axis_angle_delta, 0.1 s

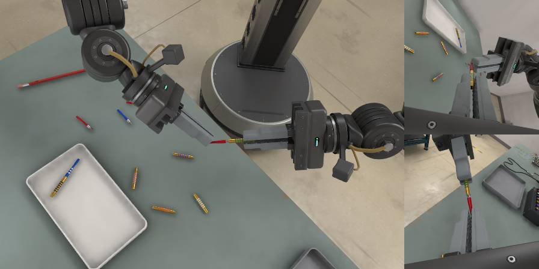R 642 -327 132, 40 82 -41, 80 -10 59, 3. L 644 -249 140, 6 -97 -25, -59 -23 77, 6. Camera 875 -381 636, -42 9 -90, -4 99 11

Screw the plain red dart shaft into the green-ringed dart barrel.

right position: 0.0 0.0 0.0; rotation: 0.05 0.98 0.17 3.0; gripper: 0.0
left position: 0.0 0.0 0.1; rotation: 0.06 -0.97 -0.24 30.9; gripper: 0.0
